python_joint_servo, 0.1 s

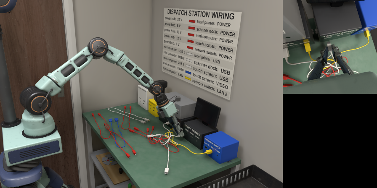R joints -10 53 -27 85 14 21 -16, 705 -149 57, 39 -29 -87, -3 -95 30, 17. Torso joints 341. Base. Camera -63 -1112 730, 45 82 -35, 88 -48 1
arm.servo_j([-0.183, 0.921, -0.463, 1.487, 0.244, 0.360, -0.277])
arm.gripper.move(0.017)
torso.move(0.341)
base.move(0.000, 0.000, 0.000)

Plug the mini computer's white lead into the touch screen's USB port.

arm.servo_j([-0.184, 0.929, -0.467, 1.467, 0.239, 0.374, -0.278])
arm.gripper.move(0.009)
